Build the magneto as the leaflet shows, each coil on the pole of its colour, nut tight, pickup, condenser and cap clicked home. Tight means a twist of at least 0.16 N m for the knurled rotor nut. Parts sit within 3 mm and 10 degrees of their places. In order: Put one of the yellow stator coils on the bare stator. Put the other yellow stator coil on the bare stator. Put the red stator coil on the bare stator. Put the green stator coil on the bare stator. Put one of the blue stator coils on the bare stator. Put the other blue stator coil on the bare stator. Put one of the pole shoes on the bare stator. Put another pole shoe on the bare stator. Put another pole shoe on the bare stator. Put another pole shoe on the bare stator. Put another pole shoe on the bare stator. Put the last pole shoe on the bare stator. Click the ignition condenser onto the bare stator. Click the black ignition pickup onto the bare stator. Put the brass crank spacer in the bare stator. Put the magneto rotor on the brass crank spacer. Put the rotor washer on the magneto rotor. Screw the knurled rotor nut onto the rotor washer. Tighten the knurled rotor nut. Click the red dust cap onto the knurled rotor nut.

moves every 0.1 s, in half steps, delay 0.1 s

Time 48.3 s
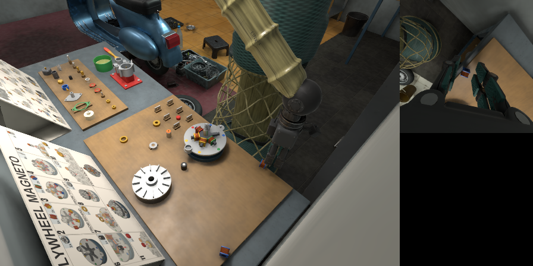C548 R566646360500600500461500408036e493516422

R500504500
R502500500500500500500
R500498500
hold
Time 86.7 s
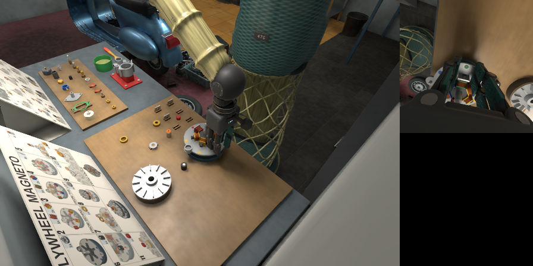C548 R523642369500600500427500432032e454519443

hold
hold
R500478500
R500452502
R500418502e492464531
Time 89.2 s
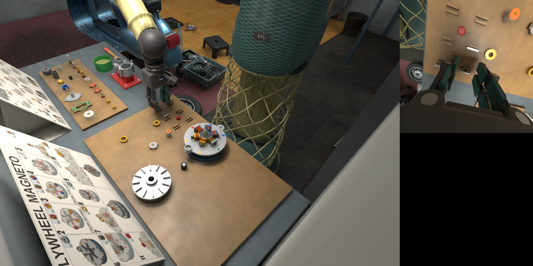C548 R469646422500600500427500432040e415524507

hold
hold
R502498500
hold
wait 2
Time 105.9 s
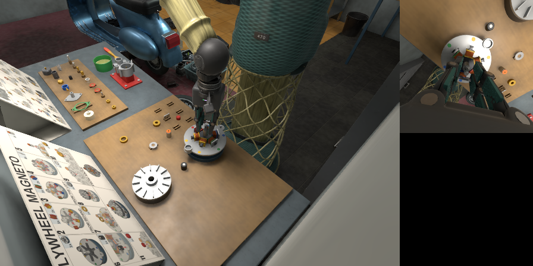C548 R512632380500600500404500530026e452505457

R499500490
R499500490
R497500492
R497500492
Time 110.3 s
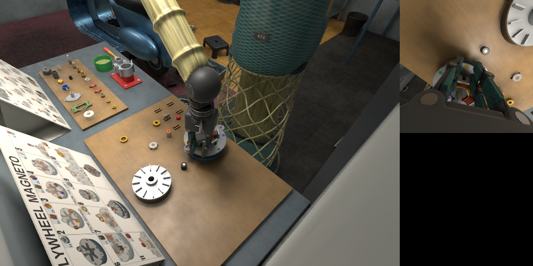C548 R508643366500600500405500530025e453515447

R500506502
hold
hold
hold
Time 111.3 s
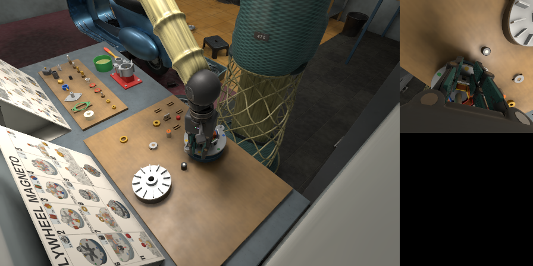C548 R508644366500600500405500530025e453516446

R500500500500500500510
R500500500500500500507
hold
hold
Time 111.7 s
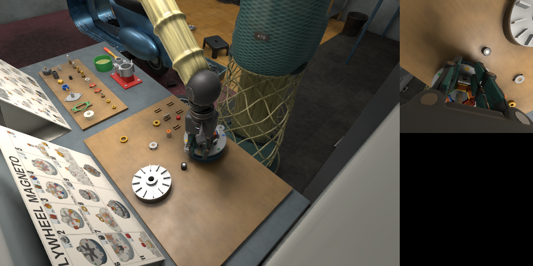C548 R508644366500600500404500530031e453516446

hold
hold
hold
hold
R500478502
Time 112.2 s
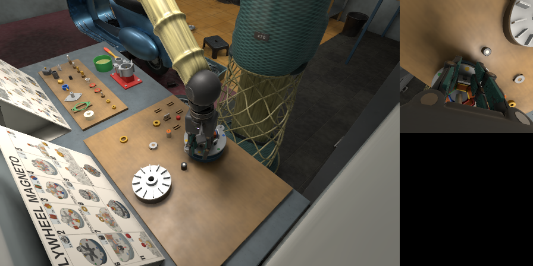C548 R508644366500600500404500530031e453516446

R499452504e493480521
R493416511500492500500e482466543
R484402527500482500508e472460561
R462434558500462500500e449476578
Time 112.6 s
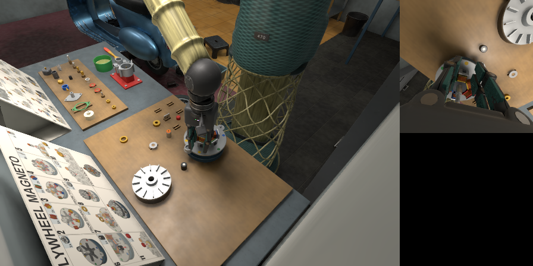C548 R507632367500600500403500526032e450509455

R444484587500442500500e426504587
R434524600500432500500e417526587
R434544600502432500500e421536582
R437552600502432502500e427542581
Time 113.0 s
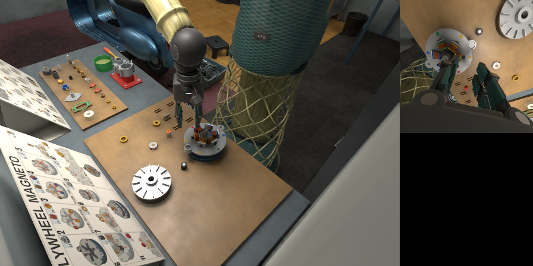C548 R495629386500600499401500483040e434513474

R439552598502434502500e429544585
R444546589502440500500
R452542573502450500500
R472536544500468502500
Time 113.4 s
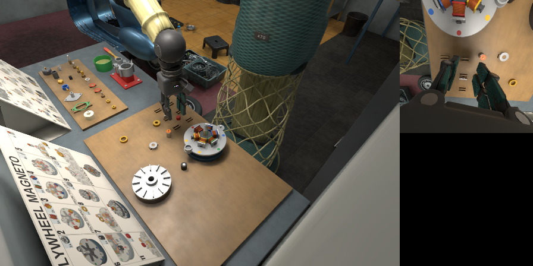C548 R482640406501600500420500440040e421521491

R489530520500486502500
R499518506
hold
hold
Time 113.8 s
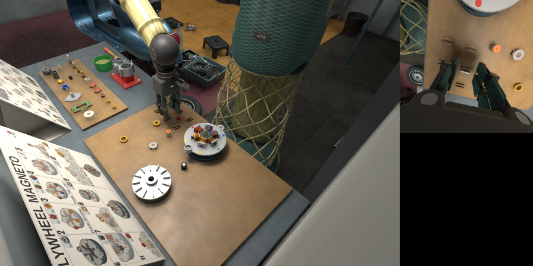C548 R480645410500600500427500432040e420523492

hold
hold
R499512496e497512494
R499526496e496520486
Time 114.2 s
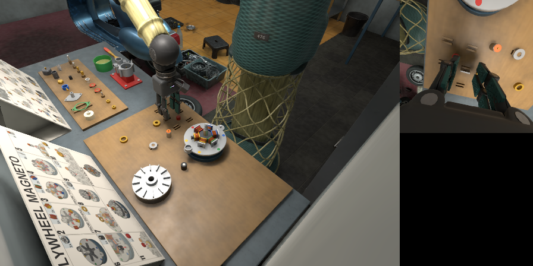C548 R480646410500600500427499432040e419524492

R500532498
R500528500500498500500
R502516500
R502504500500500500500
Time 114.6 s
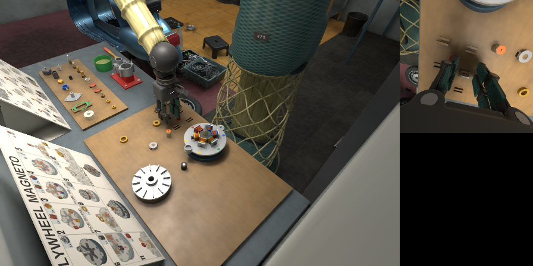C548 R480652410500600500427500432040e419527489

hold
R500498500500500500460
hold
hold
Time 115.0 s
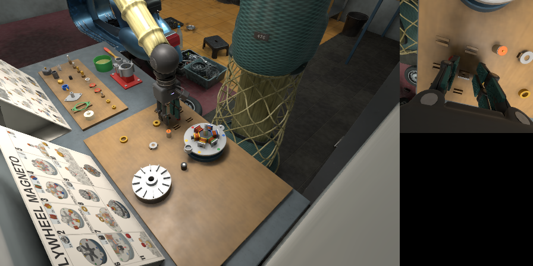C548 R479652410500600500427500432030e419526489

hold
hold
hold
R502480500
R504460497500506500500
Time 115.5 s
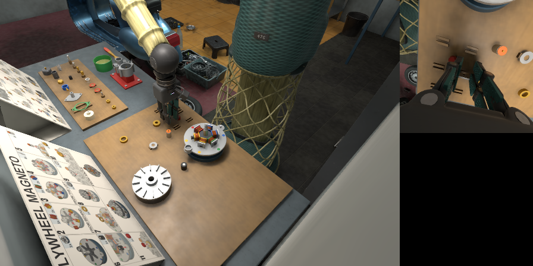C548 R480650410500600500427500432025e419526490

R510446484500532500500e513472504
R520444467500562500500e522468485
R525458452502582500500e533464463
R527472448502592500500e541464450
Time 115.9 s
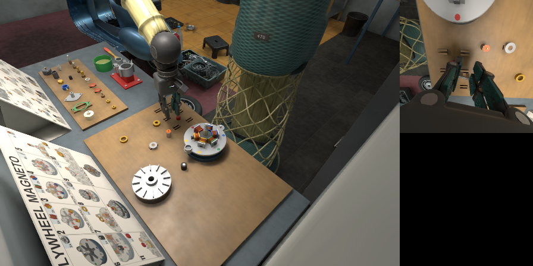C548 R483640404500600500406500466025e424518487

R529480447500596500500e543464449
R529480447498598500500e548462451
R529480445498598500500e552462450
R529480445498598500500e554462452
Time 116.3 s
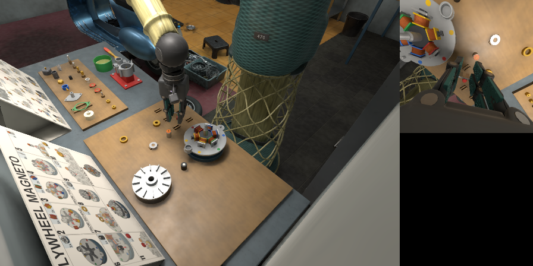C548 R489635392500600500408500538025e434510475

R529480445500598500500e558462451
R527480450500596498500e561462457
R526480454498590500500e557464462
R523486460498576500500
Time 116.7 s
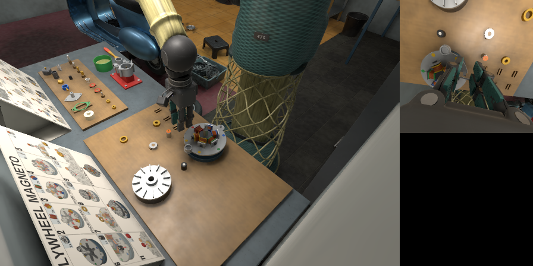C548 R495631380500600500462500593025e447502465

R514502474498548500500
R506516487500522500500
R501516496
R500510500
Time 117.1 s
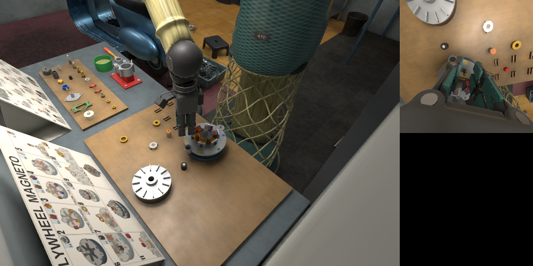C548 R496633377500600500478500597025e453501460

R500504502498500500500
hold
R500500500500500500500
hold
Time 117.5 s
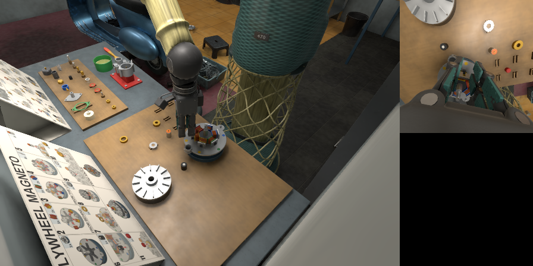C548 R496634377500600500478500598025e453501460

hold
hold
hold
R506506501
R510510501
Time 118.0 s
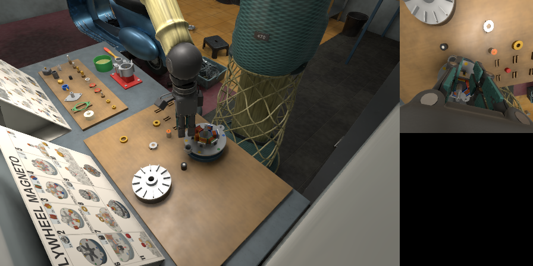C548 R496634377500600500478500598025e453501459

R506510501
R502508502
R500508502
R500508500
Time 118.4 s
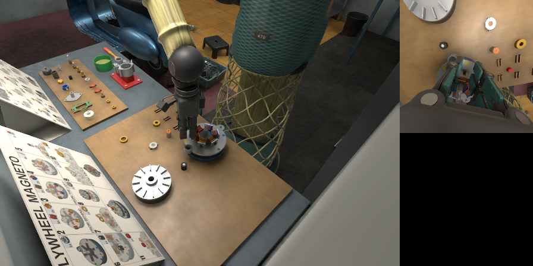C548 R497636377500600500478500598025e454501458

R502506500e494508499
R502506502
R500510502
R500512500
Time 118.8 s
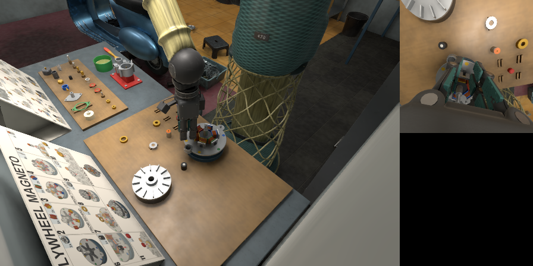C548 R498638377500600500478500598025e453503458

R500514500
R500514500
R500510500
hold
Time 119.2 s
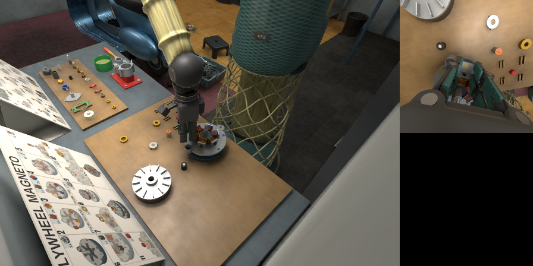C548 R497641377500600500478500598025e453504456

hold
R502502500500500500510
R502500502500500500507
hold
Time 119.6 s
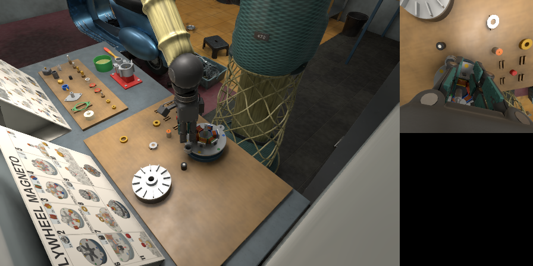C548 R498641377500600500478500598034e453504456

hold
hold
hold
hold
hold
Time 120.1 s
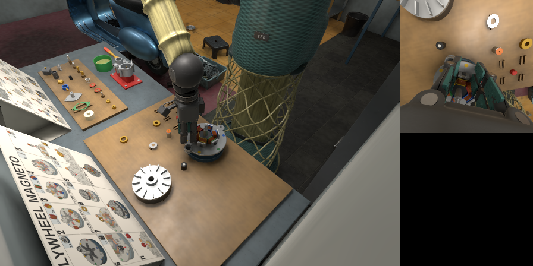C548 R498641378500600500478500598032e453504456

R498478500500498500500
R491462505500492500500
R464478529500468500500e454504547
R435508554500444500500e424528563
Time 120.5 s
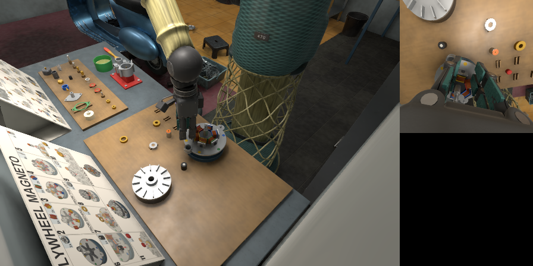C548 R494636380500600500467500595032e449502462

R424526559500436500500e422538566
R434528550500444500500e437536555
R464528531502464502500e462528528
R488526512502484502500
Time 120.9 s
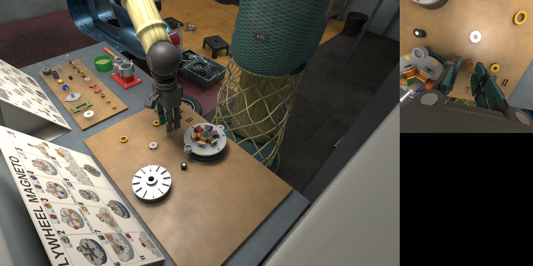C548 R481642391501600500433501575032e436510474

R498518502
hold
hold
hold
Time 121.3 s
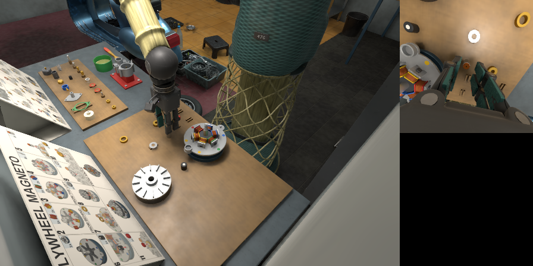C548 R481644391500600500432500573032e435511473

hold
hold
R500518500
R500534500
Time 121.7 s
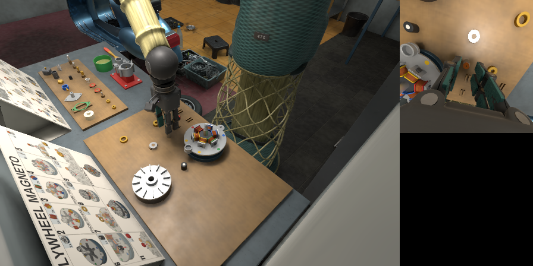C548 R481645391500600500432500573032e435511472

R502540500
R502534498e500516484
R502520500e497512492
hold
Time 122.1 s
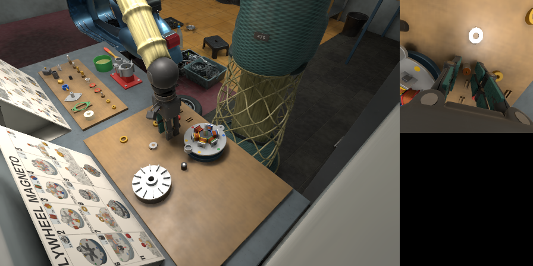C548 R481652391500600500432500573032e436515468

R500498500
R500498500498500500468
hold
R500500500500500500500
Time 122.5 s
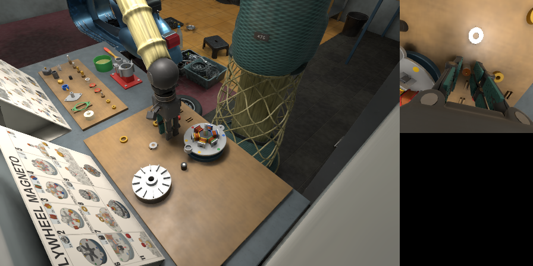C548 R481652391500600500432500574014e435515469

hold
hold
hold
R502482500
R504462497
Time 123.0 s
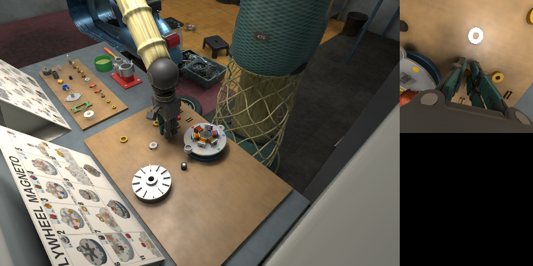C548 R481652391500600500432500573013e436514469

R519444479e509478507
R538436456e522480487
R555444434e539484460
R566460422e548492443
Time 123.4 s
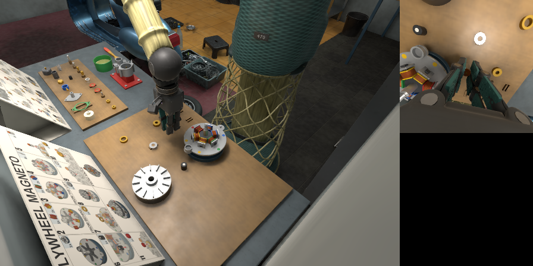C548 R486640384500600500432500574013e440509467

R564470424e548498439
R555474436e539502450
R533494461
R514514484
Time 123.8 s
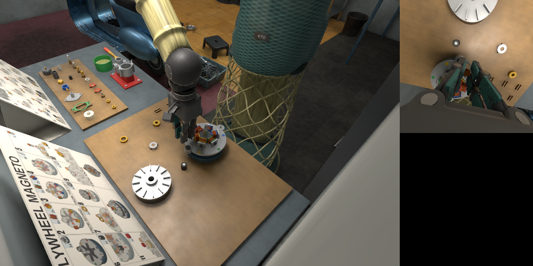C548 R498634369500600500432499573013e449510455

R503516495
R500510500
R500506500
hold
